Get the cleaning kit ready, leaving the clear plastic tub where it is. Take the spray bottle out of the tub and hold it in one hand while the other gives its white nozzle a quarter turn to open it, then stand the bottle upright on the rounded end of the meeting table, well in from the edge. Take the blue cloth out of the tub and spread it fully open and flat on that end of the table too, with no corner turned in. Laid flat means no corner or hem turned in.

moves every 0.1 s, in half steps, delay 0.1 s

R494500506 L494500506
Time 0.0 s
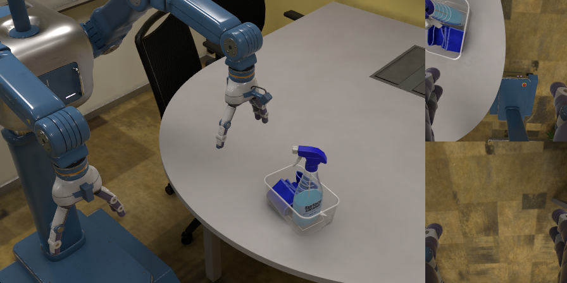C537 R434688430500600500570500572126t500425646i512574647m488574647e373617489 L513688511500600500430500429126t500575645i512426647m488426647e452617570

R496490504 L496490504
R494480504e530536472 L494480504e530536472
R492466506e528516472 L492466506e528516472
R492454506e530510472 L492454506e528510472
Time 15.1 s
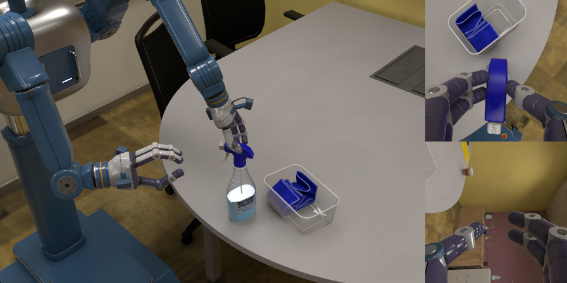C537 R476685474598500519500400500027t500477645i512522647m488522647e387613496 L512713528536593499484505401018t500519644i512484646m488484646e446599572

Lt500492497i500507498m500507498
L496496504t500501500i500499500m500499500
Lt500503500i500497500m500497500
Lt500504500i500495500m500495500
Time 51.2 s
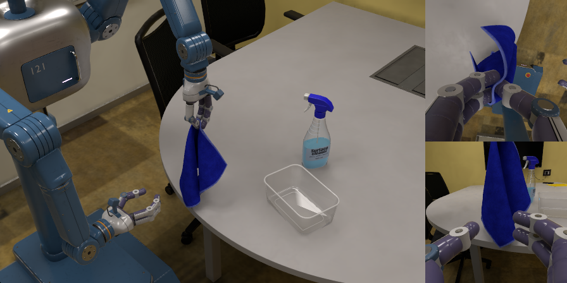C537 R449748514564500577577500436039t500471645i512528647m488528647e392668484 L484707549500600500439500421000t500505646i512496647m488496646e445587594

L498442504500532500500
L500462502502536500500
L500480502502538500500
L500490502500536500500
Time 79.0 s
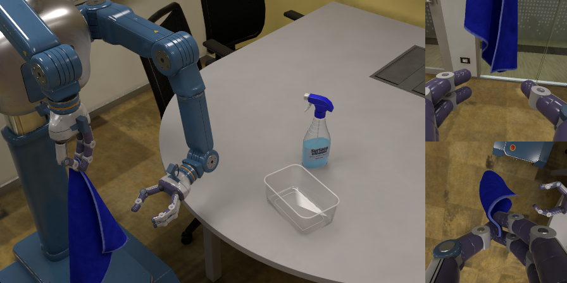C537 R425673462497600502546500589000t500497645i512504647m488501646e367587517 L450745496438517424423500563059t500539646i512462647m488462646e467656559

L470504466498518502500t500486498i500511499m500510499
L461506458498522502500t500495499i500504500m500504500
L457504457496520502500t500502500i500501500m500500501
L458504463498514502500i500497501m500497501
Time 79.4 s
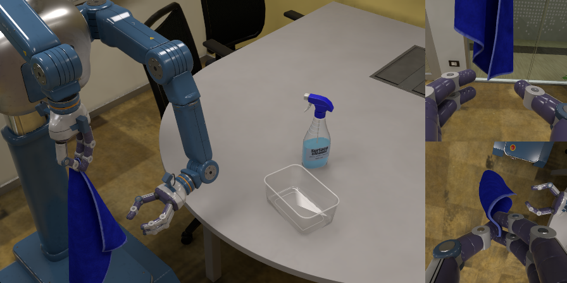C537 R425673462497600502546500589000t500497645i512504647m488501646e367587517 L444746489428515432431500573043t500529645i512469646m488469646e462661554

L460502468i500498500m500498500
L464502474
L467502478498500500500i500499500
L471502484
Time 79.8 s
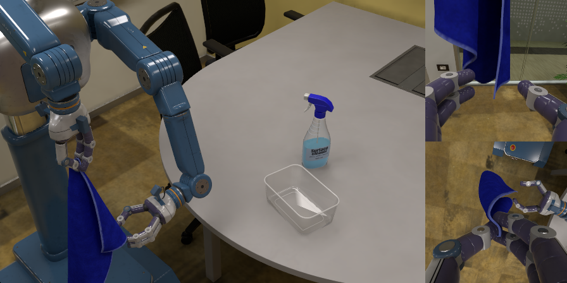C537 R425673462497600502546500589000t500497645i512504647m488501646e367587517 L436748481424514437436500577051t500535645i512467647m488466647e456666549

L481498491
L492496501
L496496504
hold
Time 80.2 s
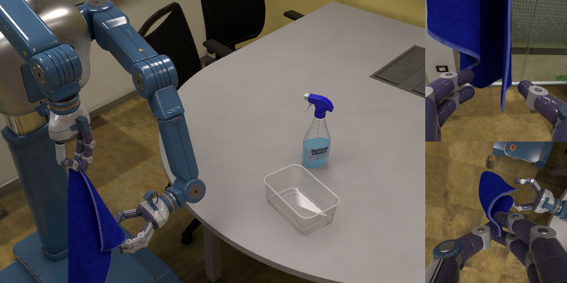C537 R425673462497600502546500589000t500497645i512504647m488501646e367587517 L432748478424514437436500577052t500535645i512466647m488466647e454667548

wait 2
Lt500499500i500502500m500501500
Lt500495500i500505500m500505500
Li500505500
Lt500495500i500506500m500505500
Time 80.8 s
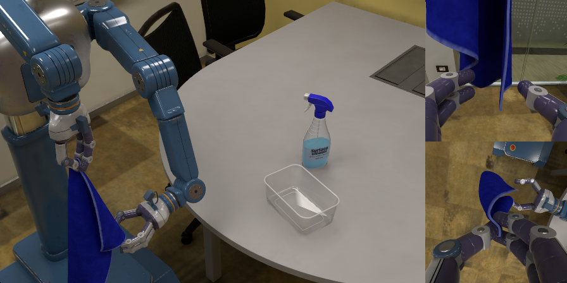C537 R425673462497600502546500589000t500497645i512504647m488501646e367587517 L433748478424514437436500577049t500534645i512468647m488467647e454667548

Lt500495500i500506500m500505500
Lt500495500i500506500m500505500
Lt500495500i500506500m500505500
Lt500495500i500506500m500505500
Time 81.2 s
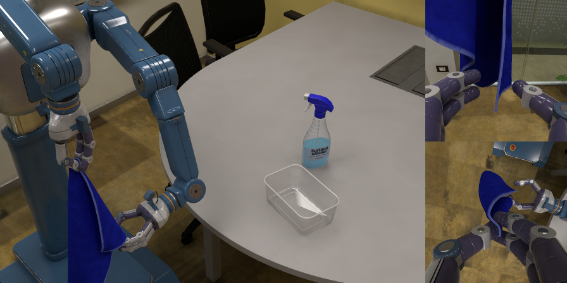C537 R425673462497600502546500589000t500497645i512504647m488501646e367587517 L433748478424514437436500577036t500528645i512475647m488473647e454667548

Lt500495500i500506500m500505500
Lt500495500i500506500m500505500
Lt500495500i500506500m500505500
Lt500495500i500506500m500505500
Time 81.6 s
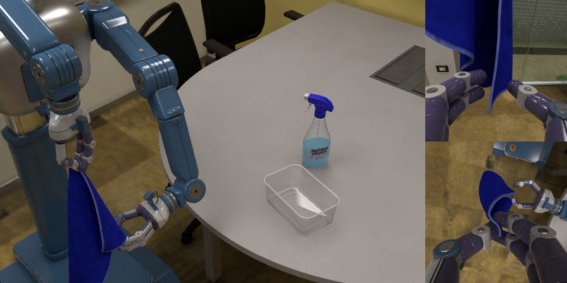C537 R425673462497600502546500589000t500497645i512504647m488501646e367587517 L433748478424514437436500577024t500522645i512482647m488479647e454667548

Lt500495500i500506500m500505500
Lt500495500i500506500m500505500
Lt500495500i500506500m500505500
Lt500495500i500506500m500505500
